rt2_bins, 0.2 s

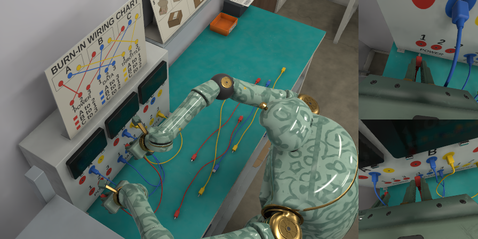R 673 52 217, 65 -17 -74, -25 -97 1, 14. L 711 216 102, 65 -15 -75, -23 -97 -1, 14. Base. Camera 259 741 1369, 20 -59 -78, -95 -32 0

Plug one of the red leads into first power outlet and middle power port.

0 140 125 120 128 128 128 255 141 125 119 128 128 128 255 128 128 128
